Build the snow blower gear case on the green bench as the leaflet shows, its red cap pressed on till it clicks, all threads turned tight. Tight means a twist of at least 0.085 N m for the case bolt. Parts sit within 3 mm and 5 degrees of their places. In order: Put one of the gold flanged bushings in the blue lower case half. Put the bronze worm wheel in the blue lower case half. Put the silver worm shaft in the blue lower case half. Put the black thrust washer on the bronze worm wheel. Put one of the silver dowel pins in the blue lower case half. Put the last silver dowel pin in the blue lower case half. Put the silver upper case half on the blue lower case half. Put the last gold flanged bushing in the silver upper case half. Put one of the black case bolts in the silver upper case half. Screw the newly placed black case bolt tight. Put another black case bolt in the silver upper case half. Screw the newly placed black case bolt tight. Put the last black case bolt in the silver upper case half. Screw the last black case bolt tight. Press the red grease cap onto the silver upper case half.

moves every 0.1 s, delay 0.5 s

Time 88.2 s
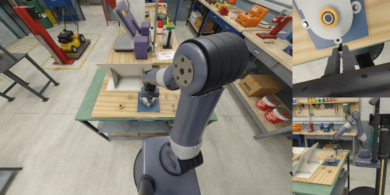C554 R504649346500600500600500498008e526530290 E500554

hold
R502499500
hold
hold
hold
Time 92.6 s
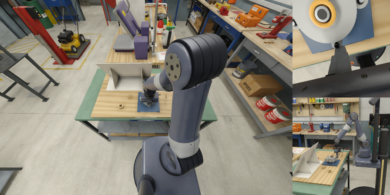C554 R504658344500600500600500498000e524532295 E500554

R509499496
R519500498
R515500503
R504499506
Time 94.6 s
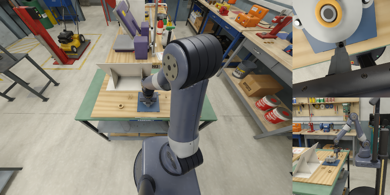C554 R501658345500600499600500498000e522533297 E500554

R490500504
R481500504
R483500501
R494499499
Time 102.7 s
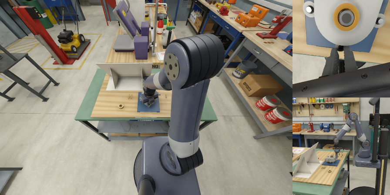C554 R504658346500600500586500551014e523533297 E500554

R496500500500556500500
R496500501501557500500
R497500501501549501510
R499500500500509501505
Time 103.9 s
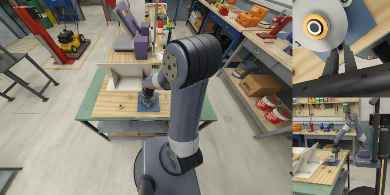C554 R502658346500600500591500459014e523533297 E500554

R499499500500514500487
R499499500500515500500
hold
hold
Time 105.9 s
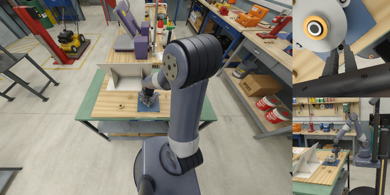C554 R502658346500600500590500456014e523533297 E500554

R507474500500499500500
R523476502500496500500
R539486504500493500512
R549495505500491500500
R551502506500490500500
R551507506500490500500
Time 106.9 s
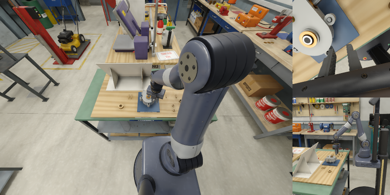C554 R516649348499600500593501464026e530529290 E500554

R550511506500491500500
R549514506500491499500
R545517505500491499500
R533521504501493499500
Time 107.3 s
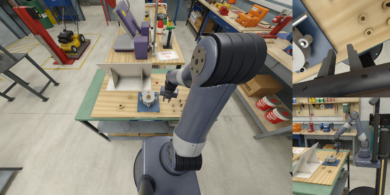C554 R538652351499600500597501478026e538530294 E500554

R521522503501496500500
R509513501
R503504500
R500500499500500499500
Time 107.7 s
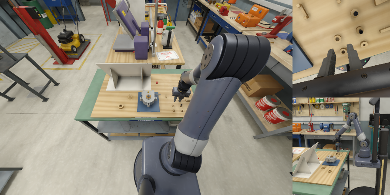C554 R560657353499600500600501491026e547534300 E500554

hold
hold
hold
hold
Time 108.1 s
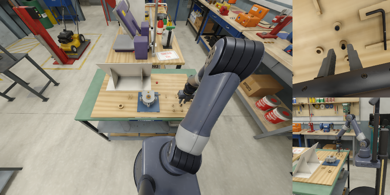C554 R570665355499600500600501498026e553538306 E500554

R499499500
hold
R499500499
hold
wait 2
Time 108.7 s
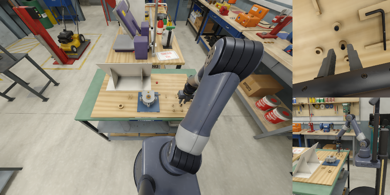C554 R570665355500600500600500498026e553538307 E500554

R502509501
R504518501500500500474
R503514501
hold
hold
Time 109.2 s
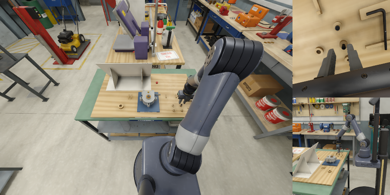C554 R570666355500600500600500498026e553538307 E500554

hold
R500500499
hold
hold
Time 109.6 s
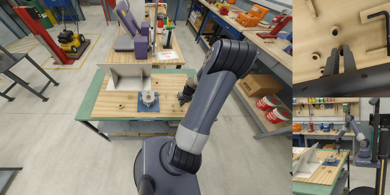C554 R571671355500600500600500498009e555541310 E500554

R499486499
R496472501
R484466507
R471469513
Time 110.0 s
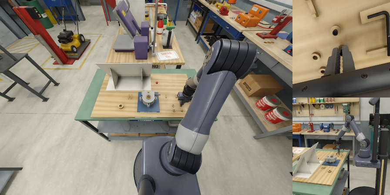C554 R571671355500600500600500498008e555541310 E500554

R462475517
R457480519
R456484520
R455485520
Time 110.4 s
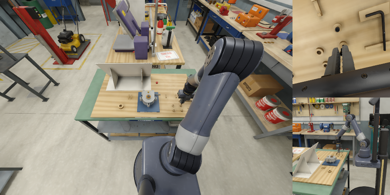C554 R569663356500600500600500498008e553538306 E500554

R455487520
R455487520
R455488520
R456490520
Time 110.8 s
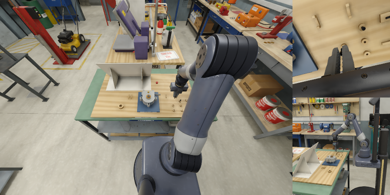C554 R552653364500600500600500498008e544535303 E500554

R456496520
R459505519
R474516512
R491521504
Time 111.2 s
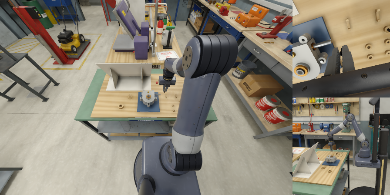C554 R532647373500600500600500498008e536536305 E500554

R499515500
hold
hold
hold
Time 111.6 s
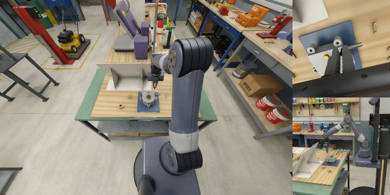C554 R514647381500600500600500498008e528540311 E500554

hold
hold
R502499499
hold
hold
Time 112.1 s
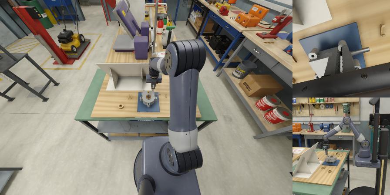C554 R513653382500600500600500498008e527543315 E500554

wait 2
R500501499
R500504499
R500506499
R501506500
R501506500
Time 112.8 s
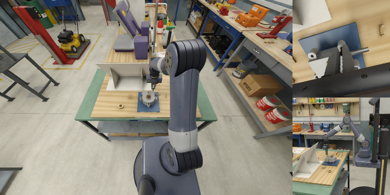C554 R513652382500600500600500498008e527543315 E500554

R501506499
R501506499
hold
hold
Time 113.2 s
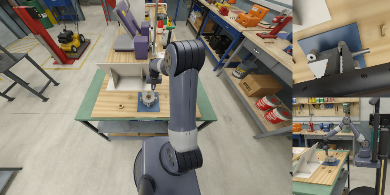C554 R513654382500600500600500498008e527543315 E500554

R501501500500500500510
R501501500500500500506
hold
hold
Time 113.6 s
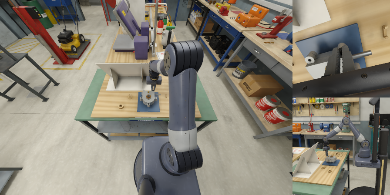C554 R513657382500600500600500498008e526544317 E500554

R500499500
R500500505
R500501510500500500486
R496501509
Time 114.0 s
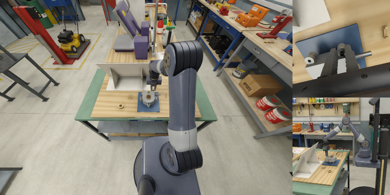C554 R513657382500600500600500498014e526545317 E500554

R492500505
hold
R499499500
hold
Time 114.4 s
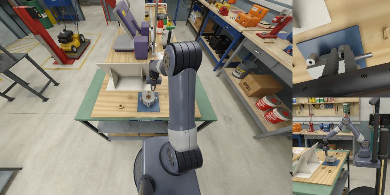C554 R513658384500600500600500498010e526545318 E500554

hold
R500500496
R500500493
R500499491
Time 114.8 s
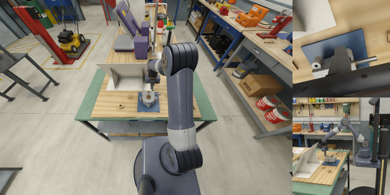C554 R511658386500600500600500498000e525547320 E500554

R502499491
R511499494
R520499496
R519499499
R507500501499500499500
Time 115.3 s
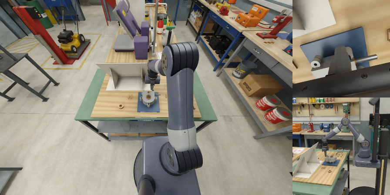C554 R510658385500600500600500498000e525547319 E500554

R492499503
R482499501
R486499496
R497500493
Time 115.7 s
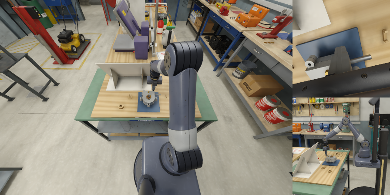C554 R515658383499600501600501498000e527545317 E500554

R511499494
R520499496
R518499498
R508499500
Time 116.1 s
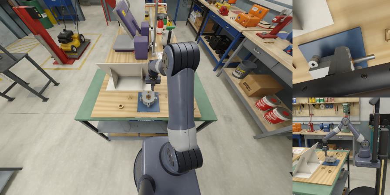C554 R511658384500600500600500498000e525546319 E500554

R492499503
R482500501
R486500496
R497499493
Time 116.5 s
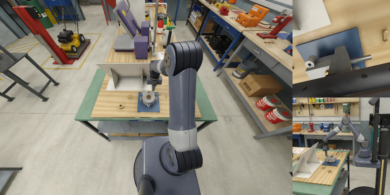C554 R515658383500600501600500498000e527545317 E500554

R511499495
R520499496
R518499498
R508499501
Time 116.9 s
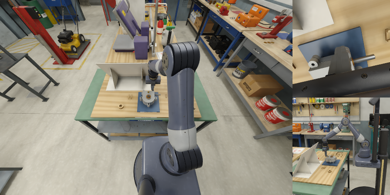C554 R511658384500600500600500498000e525546319 E500554

R492499503
R483500501
R486499496
R497499493
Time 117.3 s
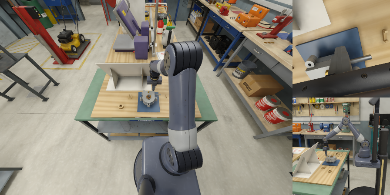C554 R515658383500600501600500498000e527545317 E500554

R511499494
R520499496
R519499498
R508500501
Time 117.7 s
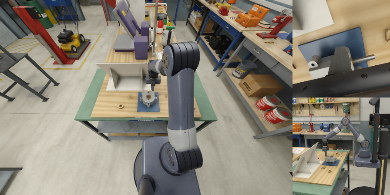C554 R511658384500600500600500498000e525546319 E500554

R492499503
R482499501
R486499496
R498500493
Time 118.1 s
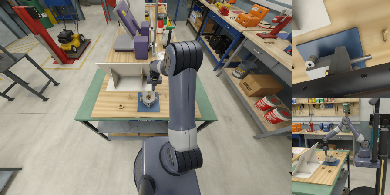C555 R514658383500600501600500498000e527545317 E500554

R511499494
R520499496
R519499498
R508500501
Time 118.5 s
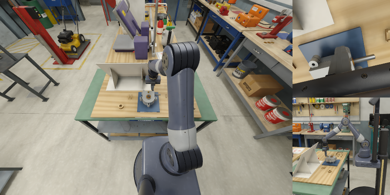C554 R512658384500600500600500498000e525546319 E500554

R492499503
R482499501
R486499496
R498499493
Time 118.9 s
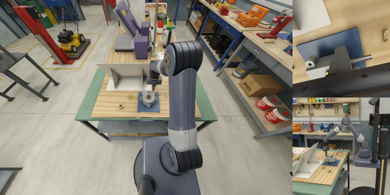C554 R515658383500600501600500498000e527545317 E500554

R511499494
R520499496
R518499498
R508499501
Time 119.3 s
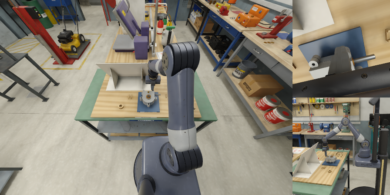C554 R511658384500600500600500498000e525546319 E500554

R492499503
R483500501
R487499496
R497499493
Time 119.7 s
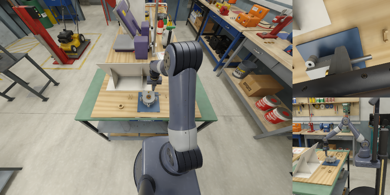C554 R515658383500600501600500498000e527545317 E500554

R511499494
R520500496
R518500499
R507499503
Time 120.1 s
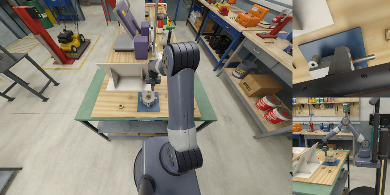C554 R511658384500600500600500498000e525546319 E500554

R492499506
R483500505
R486499503
hold
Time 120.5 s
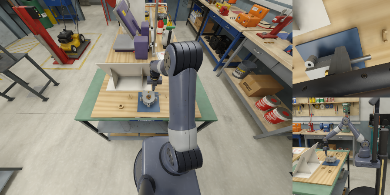C554 R515658383500600501600500498000e527545317 E500554

hold
hold
R501499496
R501499493
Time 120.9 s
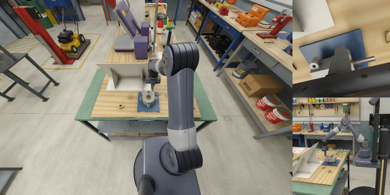C554 R511658386500600500600500498000e525547319 E500554

R500499491
R502500491
R511500494
R520500496
R518500498
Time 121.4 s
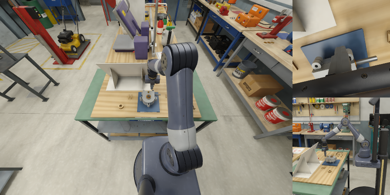C554 R511658385500600500600500498000e525547319 E500554

R507499501
R492499502
R483499501
R487499496
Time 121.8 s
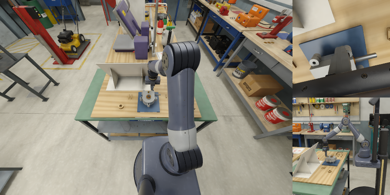C554 R512658383500600501600500498000e526545317 E500554

R497499493
R510499494
R519500496
R519500498
